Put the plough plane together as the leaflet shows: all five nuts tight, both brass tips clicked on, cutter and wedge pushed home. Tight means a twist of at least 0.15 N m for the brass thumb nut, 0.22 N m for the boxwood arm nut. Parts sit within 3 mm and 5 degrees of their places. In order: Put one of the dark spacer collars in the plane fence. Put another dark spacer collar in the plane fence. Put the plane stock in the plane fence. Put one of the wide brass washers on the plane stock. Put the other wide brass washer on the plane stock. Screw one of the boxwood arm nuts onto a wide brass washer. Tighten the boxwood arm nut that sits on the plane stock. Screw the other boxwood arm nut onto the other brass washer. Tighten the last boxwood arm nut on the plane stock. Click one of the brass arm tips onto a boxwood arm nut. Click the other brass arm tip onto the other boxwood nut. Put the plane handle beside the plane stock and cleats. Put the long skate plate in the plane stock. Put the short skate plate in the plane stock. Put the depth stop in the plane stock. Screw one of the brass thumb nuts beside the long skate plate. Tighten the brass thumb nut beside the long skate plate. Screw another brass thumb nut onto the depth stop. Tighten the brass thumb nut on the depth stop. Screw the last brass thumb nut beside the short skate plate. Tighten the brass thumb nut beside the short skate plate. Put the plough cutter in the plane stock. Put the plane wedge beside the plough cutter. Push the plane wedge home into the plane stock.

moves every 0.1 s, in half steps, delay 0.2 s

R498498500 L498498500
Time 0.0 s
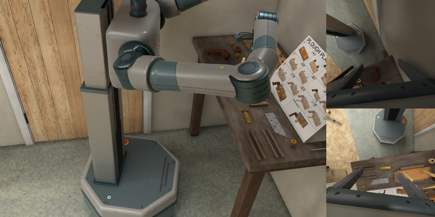C543 R596707513500600500513500599128e567643433 L544695674500600500513500599128e594631606

hold
R498500500 L498494500
Re502498499 L496488499e501494496
Re504494499 L496480499e501486496
Re505490497 L496474499e503478497
Re507490498 L498468500e503474497
Re507488498 L498464500e503470495
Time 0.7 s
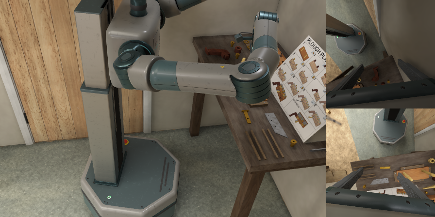C543 R596707513500600500513500599128e567643433 L544693674500600500513500599128e594630606

Re507486498 L498458500e503464495
Re507484498 L498454500e503460495
Re509482498 L498450500e503456495
Re509482498 L496446499e503452495
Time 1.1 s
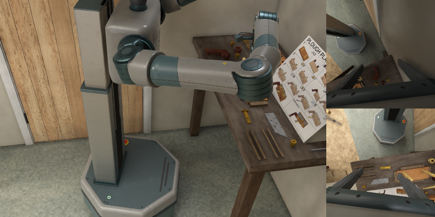C543 R596707513500600500513500599128e568640433 L544688674500600500513500599128e594624606

Re509480498 L497444497e503450495
Re509478498 L497442497e503448495
Re508478500 L498442500e503448495
Re506478499 L498442500e503448497
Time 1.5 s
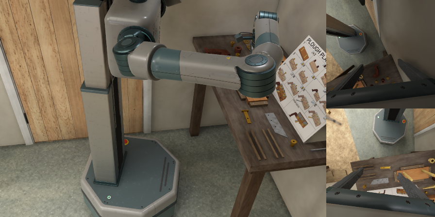C543 R596707513500600500513500599128e569636432 L544679674500600500513500599128e594616606

Re506480499 L498442500e503450497
Re506480499 L498444500e501450496
Re506482501 L496446499e501452494
Re506482501 L496450499e501454494
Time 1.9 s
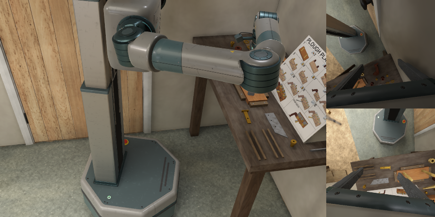C543 R596707513500600500513500599128e571632432 L544670674500600500513500599128e594606606

Re504484501 L496452499e503460495
Re504486501 L498458500e503464495
Re504486501 L498462500e503470495
Re504488501 L498468500e503474495
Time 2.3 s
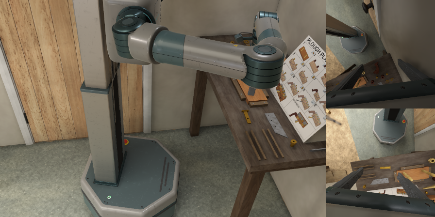C543 R596707513500600500513500599128e571629432 L544661674500600500513500599128e594597606

R496496499 L496474499e503480495
L496480499
L496486499
hold
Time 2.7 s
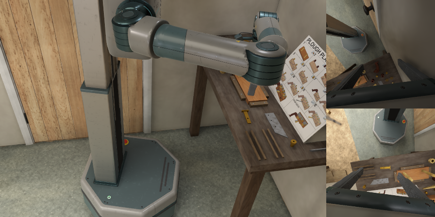C543 R596707513500600500513500599128e572627433 L544656674500600500513500599128e594592606

hold
hold
hold
L498508493499502504500
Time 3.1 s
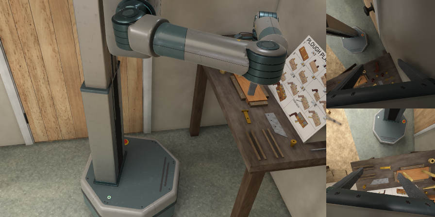C543 R596707513500600500513500599128e572626433 L544654674500600500513500599128e594591606

L495520486498502510500
L492542473495504521500
L489562462492506531500
L487578452491508539500
L486586449490510543500e531630433
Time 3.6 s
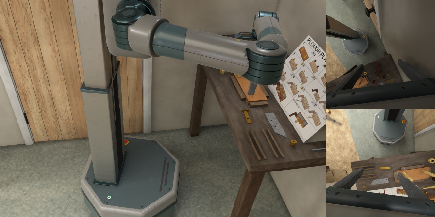C543 R596706513500600500513500599128e572626432 L544657672495600499514502599128e596595605

L484588447487510544500
L482588446487510544500
L482590448488508542500
L483594451489504536500
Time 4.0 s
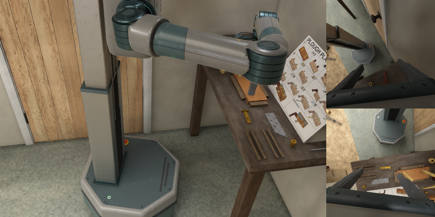C543 R596706513500600500513500599128e572626433 L542671664471596494518511598128e601616595

R498498500 L483606453490492522500
L482620454492480508500e492602484
L480628456495472497500e491590502
L479632458496468493500e491582512
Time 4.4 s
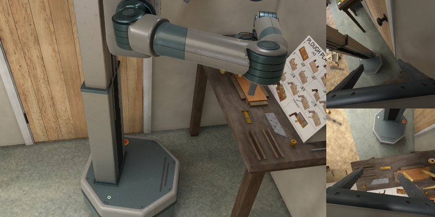C543 R596707513500600500513500599128e572626433 L540687655451586489516522596128e601639585

L479634460496466491500
L478634462496464493500
L476634465496466493500
L473634469496466491500
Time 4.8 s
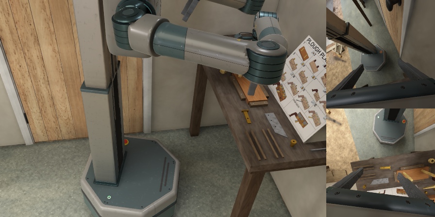C543 R596707513500600500513500599128e572626432 L536710648455586478500525597128e600654586

L469634474496472491500
L464634481498480491500
L460634486498490491500
L455632491500498490500
